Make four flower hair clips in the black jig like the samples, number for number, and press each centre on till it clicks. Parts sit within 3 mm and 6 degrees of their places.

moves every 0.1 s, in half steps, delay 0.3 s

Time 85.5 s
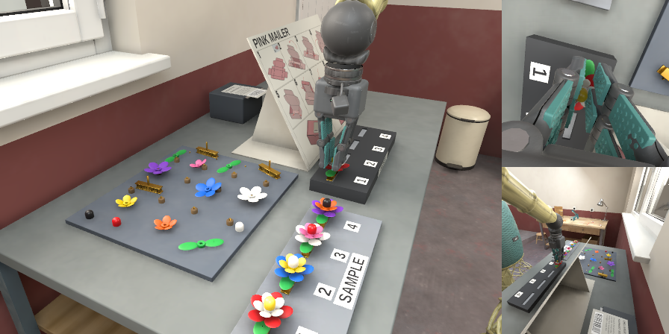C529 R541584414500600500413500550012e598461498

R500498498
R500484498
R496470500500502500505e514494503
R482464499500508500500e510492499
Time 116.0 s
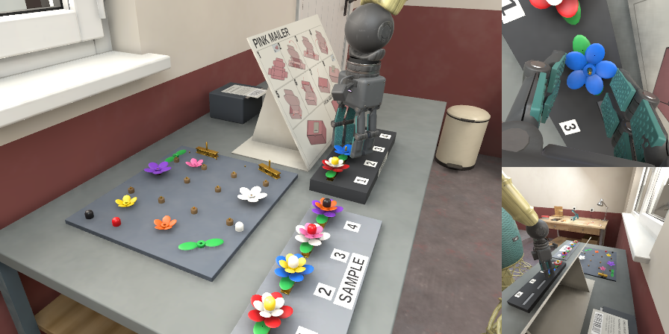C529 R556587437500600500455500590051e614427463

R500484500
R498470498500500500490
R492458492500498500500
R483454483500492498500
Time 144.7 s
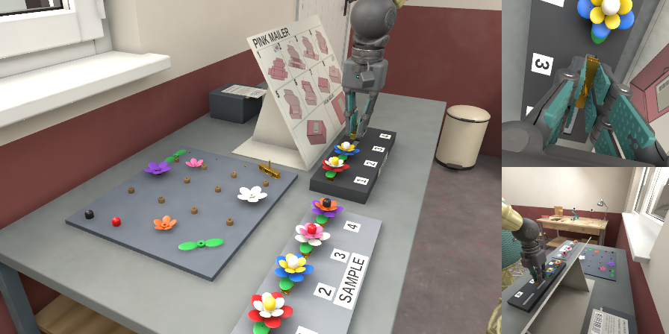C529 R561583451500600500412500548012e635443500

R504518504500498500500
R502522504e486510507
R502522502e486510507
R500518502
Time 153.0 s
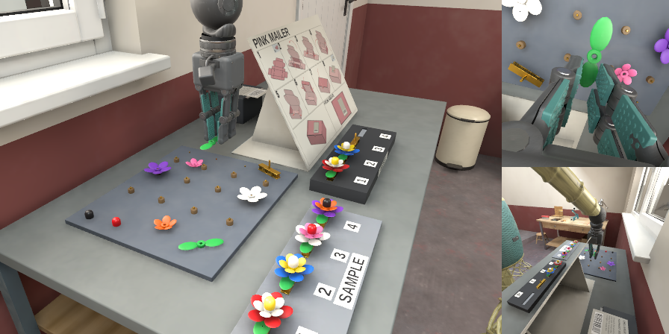C529 R489575422499600500412499548018e579455472

R606500466e546464501
R607500480e552464505
R608498504e561468517
R605498526e570474532
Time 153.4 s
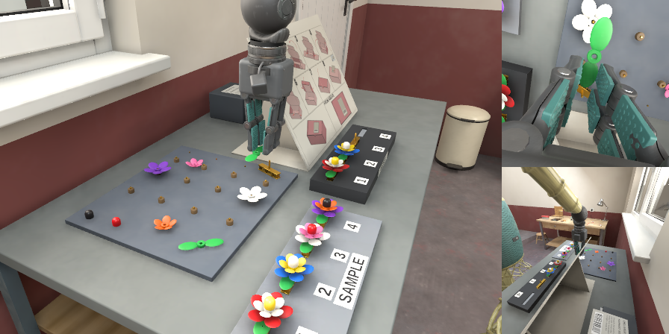C529 R511575412499600500412499548018e587446469

R595500551e577486548
R584502571e581496561
R571500584e584504569
R565500590e588510569
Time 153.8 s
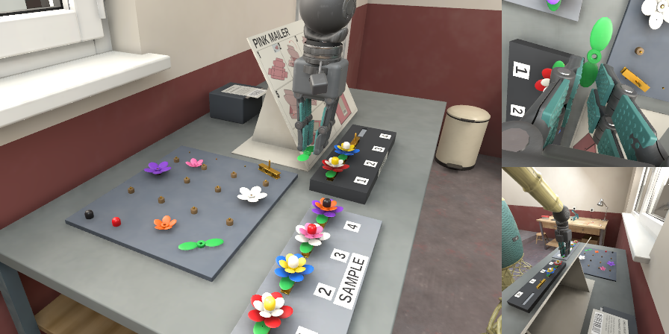C529 R533574414499600500412499548018e601438472

R563502594e590514569
R561504594e591518565
R555512587e581520557
R550520575e566522544
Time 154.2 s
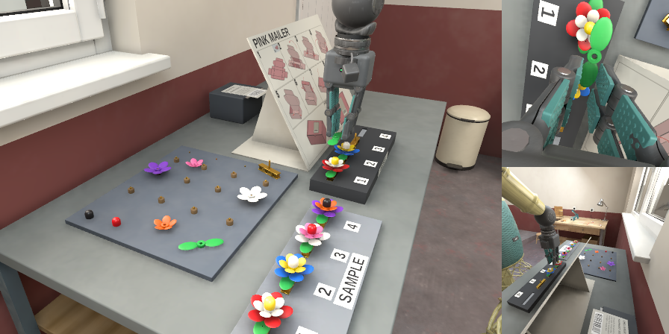C529 R549575432499600499412500548018e619438487

R533526552e535516526
R517528527e503510510
R503518510
hold
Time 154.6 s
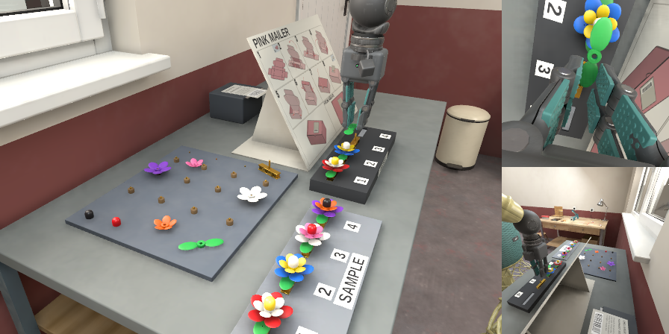C529 R560578449499600499412500548018e637443500

hold
hold
hold
R504500508
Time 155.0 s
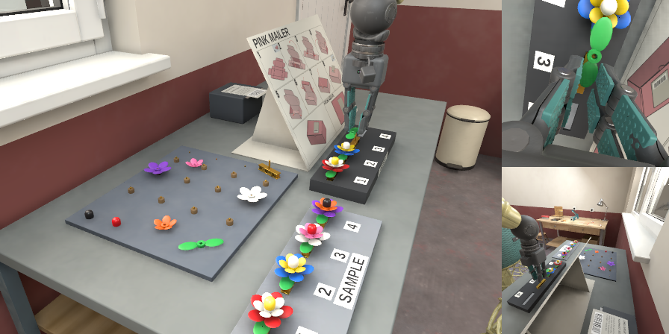C529 R561581452500600500412500548018e638444501

R509500517
R515504525
R516506529
R515506527
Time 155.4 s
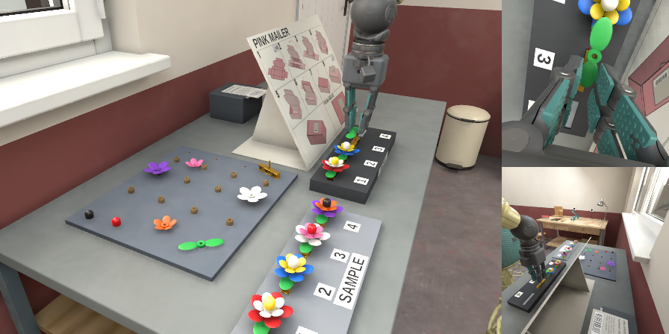C529 R562581453500600500412500548018e638444502

R511504519
R506504508
R502506502
R500508500
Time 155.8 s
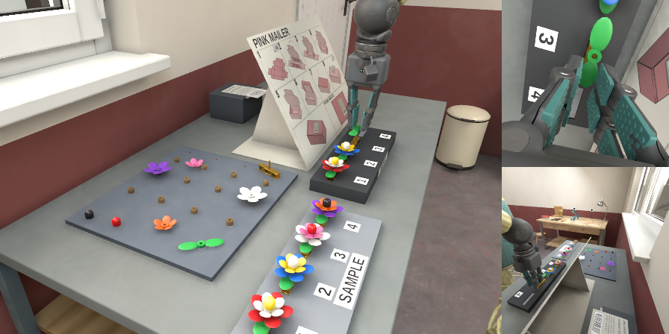C529 R565582459500600500412500548018e644446505

R500508500e494506506
R500506498
R500506498
R500512498
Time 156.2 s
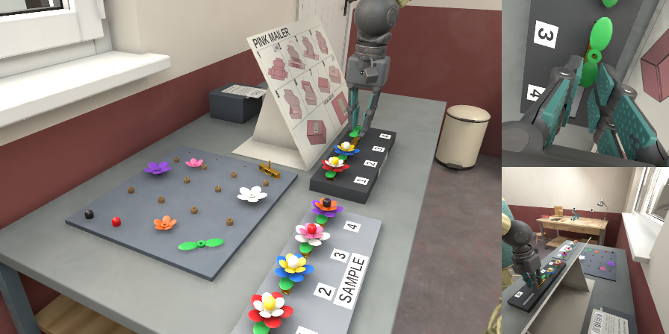C529 R565584460500600500412500548018e644446505

R500518498
R500520500
R500516500
hold
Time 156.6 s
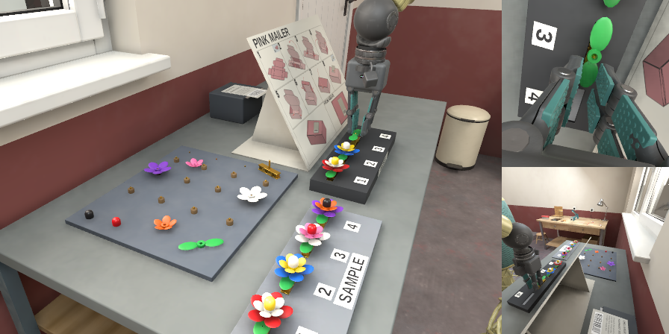C529 R565586459500600500412500548018e642447506

hold
hold
hold
R500500500500500500508
